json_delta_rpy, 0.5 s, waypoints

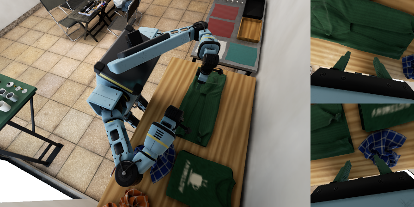R 372 -205 1010, 0 -1 -100, 1 -100 1, 69. L 432 163 1026, -9 -1 -100, 1 -100 1, 69. Base. Camera 445 -510 1852, -24 45 -86, 92 38 -5

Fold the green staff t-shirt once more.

{"right": {"position": {"x": -0.4, "y": -0.7, "z": 0.0}}, "left": {"position": {"x": -0.4, "y": -0.7, "z": 0.3}, "rotation": {"roll": 0.1, "pitch": 0.0, "yaw": 0.0}}, "base": {"forward": -4.7, "left": -56.3, "turn_left": -0.1}}
